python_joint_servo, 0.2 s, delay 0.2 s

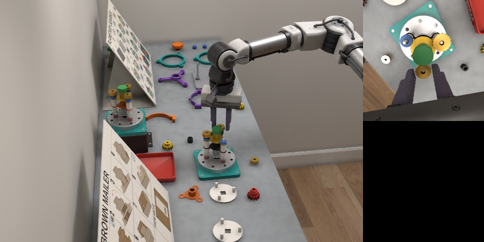R joints 85 103 -88 104 -76 89 -53, 656 -258 923, 0 0 -100, 95 -31 0, 29. Torso joints 580. Base. Camera 900 930 1740, -9 -83 -55, -99 12 -3
arm.servo_j([1.484, 1.802, -1.529, 1.818, -1.333, 1.553, -0.917])
arm.gripper.move(0.029)
torso.move(0.580)
base.move(0.000, 0.000, 0.000)

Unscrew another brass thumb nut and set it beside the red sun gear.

arm.servo_j([1.491, 1.881, -1.584, 1.835, -1.273, 1.477, -0.002])
